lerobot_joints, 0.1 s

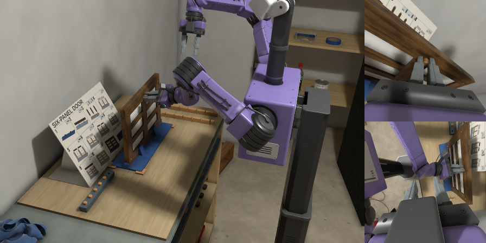R joints 156 43 61 100 3 -105 -6, 402 -123 1345, 0 34 -94, 100 0 0, 40. L joints 123 -11 51 96 -121 -76 1, 583 -121 1114, 94 -17 -29, 0 -86 50, 14. Torso joints 829. Base. Camera -21 1411 1924, 24 -84 -49, -96 -29 3
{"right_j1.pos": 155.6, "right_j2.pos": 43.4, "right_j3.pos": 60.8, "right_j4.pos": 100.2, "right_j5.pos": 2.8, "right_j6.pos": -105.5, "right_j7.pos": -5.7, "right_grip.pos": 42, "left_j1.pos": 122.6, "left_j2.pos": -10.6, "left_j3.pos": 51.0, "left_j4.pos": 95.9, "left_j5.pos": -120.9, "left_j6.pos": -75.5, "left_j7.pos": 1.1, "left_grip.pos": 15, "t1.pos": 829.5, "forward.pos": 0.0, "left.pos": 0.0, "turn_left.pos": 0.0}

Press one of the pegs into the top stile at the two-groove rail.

{"right_j1.pos": 155.5, "right_j2.pos": 43.3, "right_j3.pos": 60.8, "right_j4.pos": 100.2, "right_j5.pos": 2.7, "right_j6.pos": -105.4, "right_j7.pos": -5.8, "right_grip.pos": 42, "left_j1.pos": 122.7, "left_j2.pos": -10.9, "left_j3.pos": 51.0, "left_j4.pos": 96.1, "left_j5.pos": -120.9, "left_j6.pos": -76.3, "left_j7.pos": 1.8, "left_grip.pos": 0, "t1.pos": 829.5, "forward.pos": -0.2, "left.pos": 0.0, "turn_left.pos": 0.0}
